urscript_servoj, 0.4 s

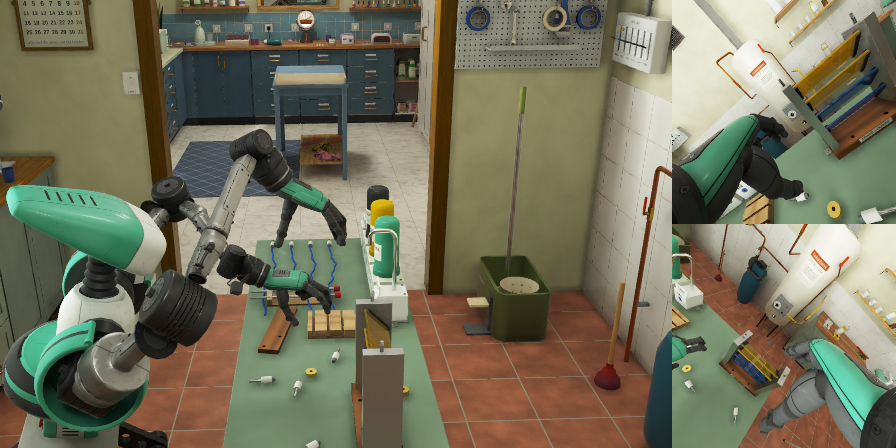R joints 152 33 -89 82 -80 99 -130, 484 -115 453, 0 0 -100, 100 0 0, 96, tips 15 -12 123, 21 106 124, 4 106 125, -13 107 122, -28 104 102. L joints 139 54 -119 134 41 -56 86, 520 82 178, 44 -10 -89, -85 26 -45, 70, tips 15 -4 125, 24 -89 126, 6 -89 125, -10 -40 66, -22 -39 60. Torso joints 188. Base. Camera 252 -1363 984, 21 91 -37, 97 -23 -1
servoj([2.6501, 0.5839, -1.5606, 1.4358, -1.3898, 1.7364, -2.2735]) # right
rq_move(0) # right
set_thumb([0.015, -0.012, 0.123]) # right
set_index([0.021, 0.106, 0.124]) # right
set_middle([0.004, 0.106, 0.125]) # right
set_ring([-0.013, 0.107, 0.122]) # right
set_little([-0.028, 0.104, 0.102]) # right
servoj([2.4196, 0.9464, -2.0697, 2.3453, 0.7085, -0.9723, 1.4954]) # left
rq_move(70) # left
set_thumb([0.015, -0.004, 0.125]) # left
set_index([0.024, -0.089, 0.126]) # left
set_middle([0.006, -0.089, 0.125]) # left
set_ring([-0.010, -0.040, 0.066]) # left
set_little([-0.022, -0.039, 0.060]) # left
set_torso([0.188])
set_base([0.000, 0.000, 0.0000])

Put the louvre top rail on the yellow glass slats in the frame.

servoj([2.6499, 0.5828, -1.5610, 1.4346, -1.3903, 1.7364, -2.2741]) # right
servoj([2.4788, 1.2936, -2.1647, 2.3697, 1.0461, -0.8835, 0.9639]) # left
set_index([0.024, -0.089, 0.125]) # left
set_little([-0.021, -0.039, 0.060]) # left
